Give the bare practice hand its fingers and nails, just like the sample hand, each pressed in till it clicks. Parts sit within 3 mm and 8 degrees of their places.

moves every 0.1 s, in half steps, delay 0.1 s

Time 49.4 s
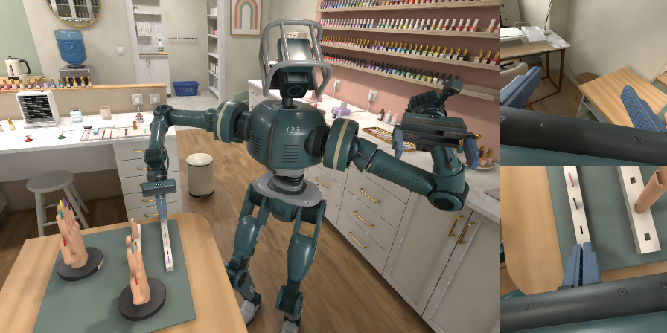C527 R431653444520582446406500466001e411594547 L587553366464523410407502538110e646604420

R500478500
R499454496
R501438480
R504434457
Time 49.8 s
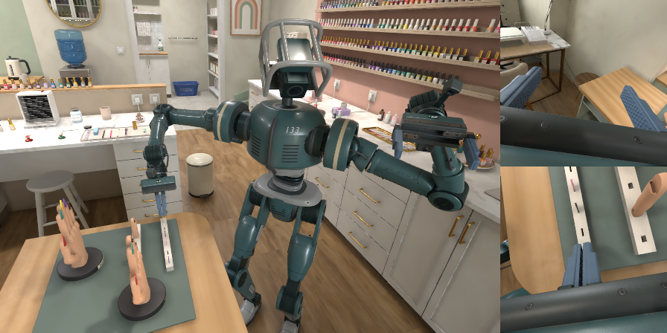C527 R431648444520582446406500466001e411592547 L587553366464523410407502538110e646604420

R505430435
R507428420
R508430412500502500500
R508432412
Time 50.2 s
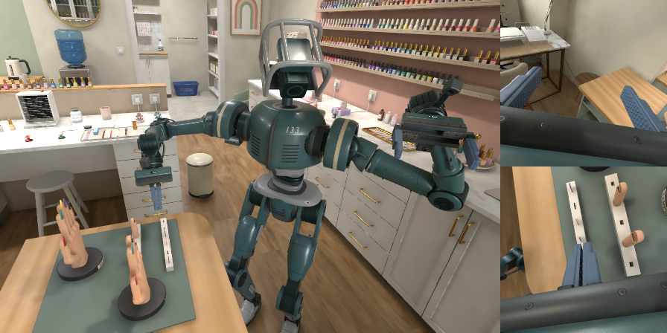C527 R432634431520582446406500466001e409608533 L586553366464523410407502538110e646604420

R507432410
R507434410
R507436406
R507438406
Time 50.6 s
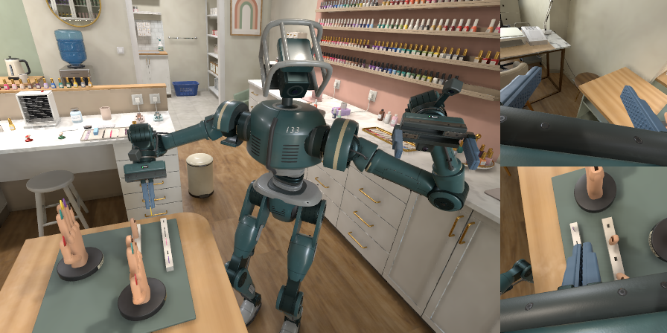C527 R434619412520582446406500466001e409612505 L587553366464523410407502538110e646604420

R509438406
R509440406
R507442406
R505448410
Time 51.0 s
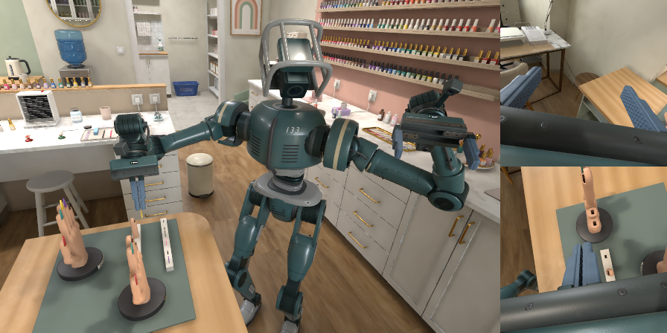C527 R436606392519582447406500466001e414604482 L587553366464523410407502538110e646604420

R506464426
R505478447
R500490472
hold
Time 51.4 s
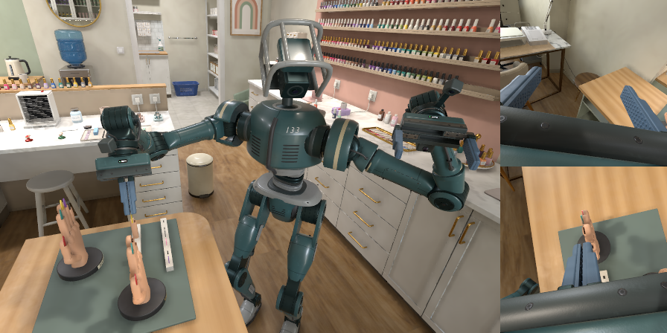C527 R437598377519582447406500466001e422595468 L587554366464523410407502538110e646604420

hold
hold
hold
hold
R509502477
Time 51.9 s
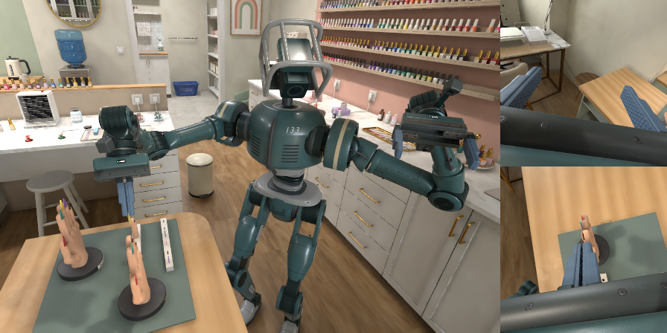C527 R437597375519582446406500466001e422595467 L587553366464523410407502538110e646604420

R516502457500500498500
R518508457
R512514470
R504516485
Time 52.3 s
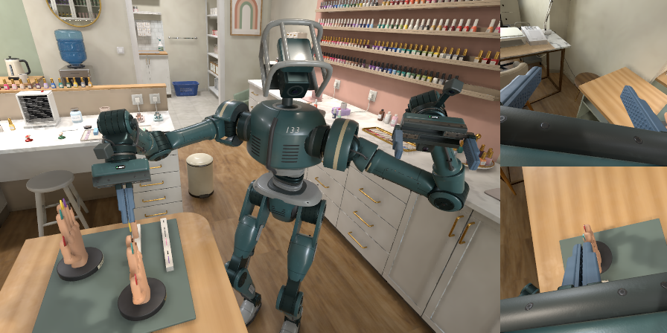C527 R439598369520582446406500466001e426593463 L587554366464523410407502538110e646604420

R501516494
R500518498
R498518500
R498518500
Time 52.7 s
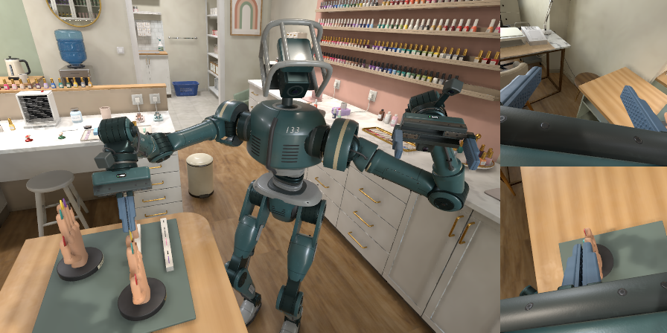C527 R440602367520582446406500466001e427594462 L587553366464523410407502538110e646604420

R498520500
R498526500
R498530500
R498528500
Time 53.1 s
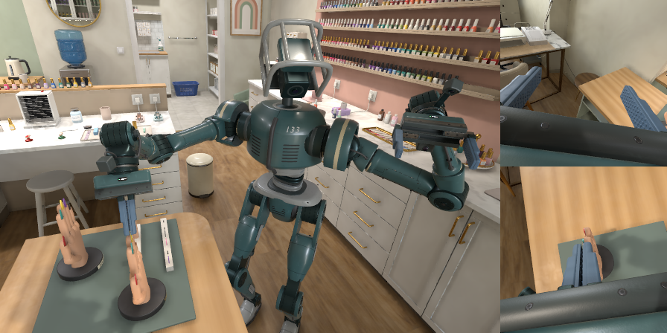C527 R440604367520581445406500466001e427596463 L587553366464522410407502538110e646604420

hold
hold
R498514498
R498506500
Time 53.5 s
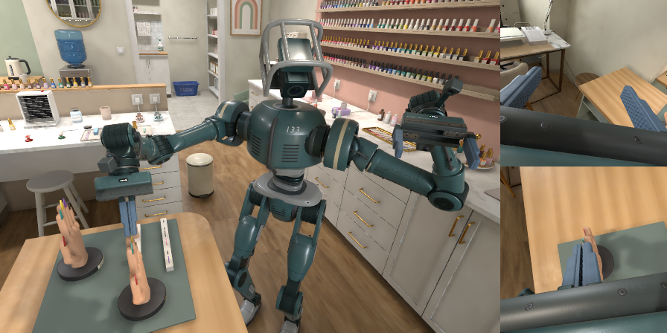C527 R440604367520580444406500466001e426597463 L587553366464522410407502538110e646604420

R498504500
R498502500504500501517
hold
hold
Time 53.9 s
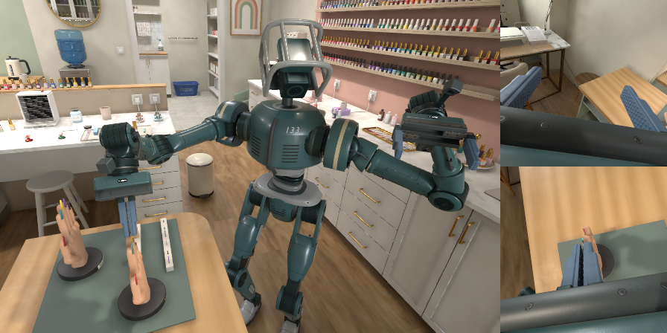C527 R440605367520582446406500466007e427596463 L587554366464523410407502538110e646604420

hold
hold
hold
R491508521500500500516
R480516545
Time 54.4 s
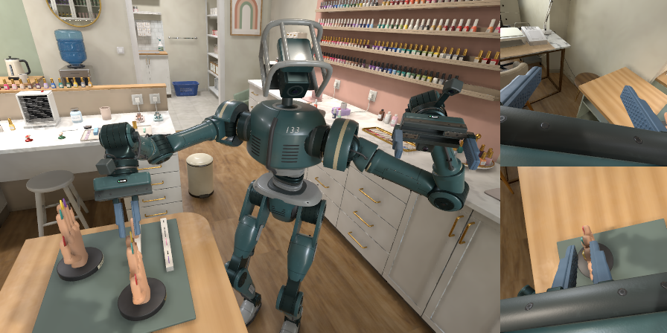C527 R440605367519582446406500466018e427596463 L587553366464523410407502538110e646604420

R468532571
R462544586
R461552592
R459554593502500500500
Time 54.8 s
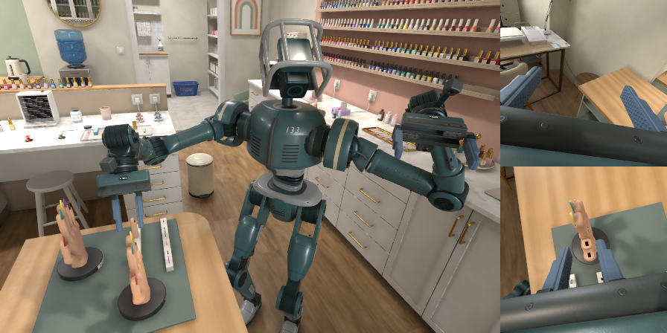C527 R434611380519582446406500466034e418603475 L587553366464523410407502538110e646604420

R459556593e469542595
R459556593
R460556590
R460556590
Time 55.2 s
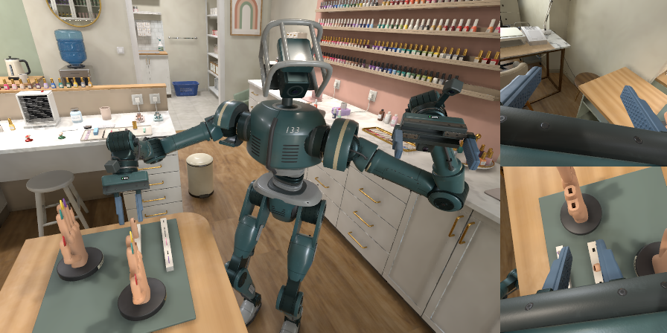C527 R425622400519582447406500467034e411612496 L587554366464523410407502538110e646604420

R462554588502498500500
R463548582502498502500
R469538565
R480524545
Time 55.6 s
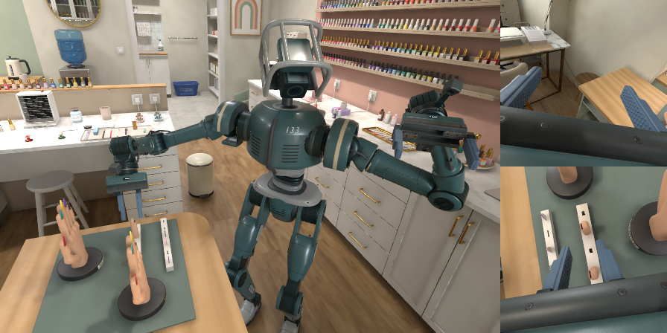C527 R417634419519583447406500466034e409613519 L587553366464523410407502538110e646604420

R491512523
hold
hold
hold
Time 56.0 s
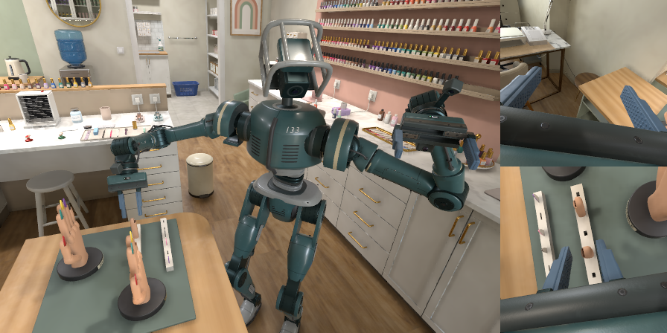C527 R415637425519583447406500466034e409611527 L587553366464523410407502538110e646604420

R498518500
R498536500
R498544500
R500536498
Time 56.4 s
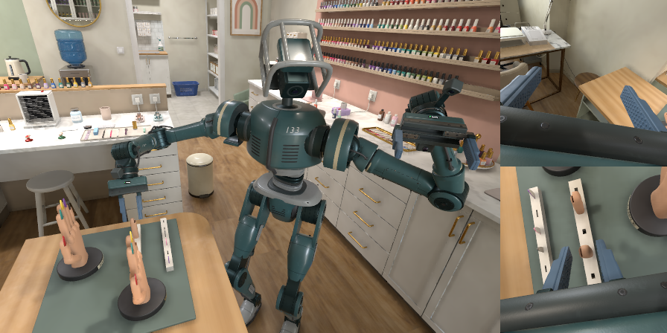C527 R414642425519583447406500466034e409612527 L587553366464523410407502538110e646604420

R500524500
hold
R500502500
R500500500
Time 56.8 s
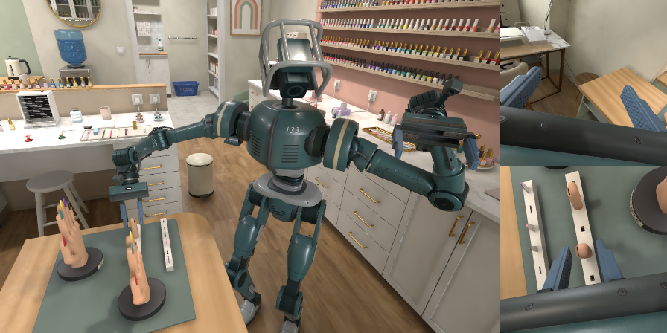C527 R414646425519583448406500466034e409613528 L587553366464523410407502538110e646604420

R500500500500500500466
hold
hold
hold
hold
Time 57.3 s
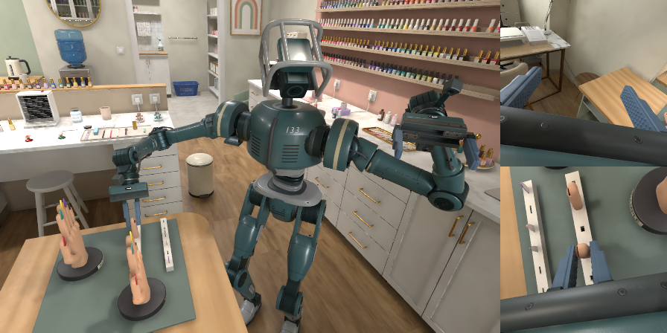C527 R414646425519583448406500466017e409613528 L587553366464523410407502538110e646604420

hold
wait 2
R500480500
R502460498
R506452487
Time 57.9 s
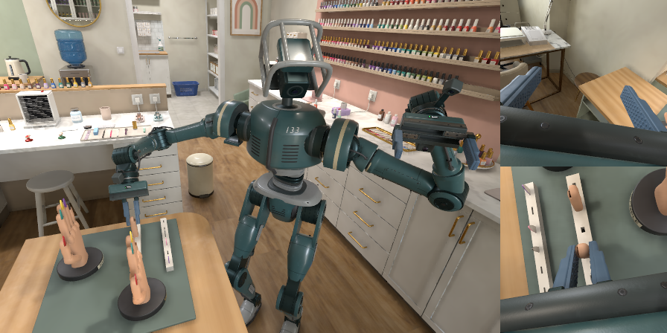C527 R414643425519583447406500466016e409613528 L586553366464523410407502538110e646604420

R514454470
R523448446
R530438429
R537432418500502500500
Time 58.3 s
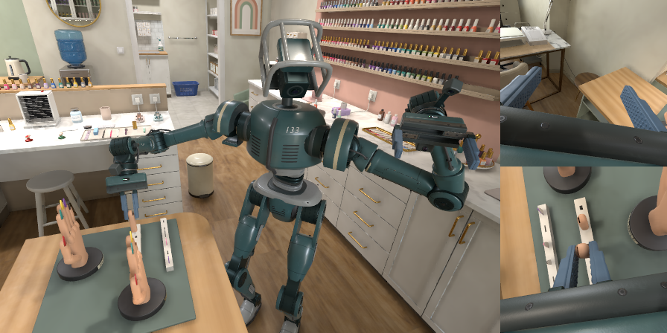C527 R418632417519583448406500466016e409613519 L586553366464523410407502538110e646604420

R538434414
R538436414
R538440414
R538444414
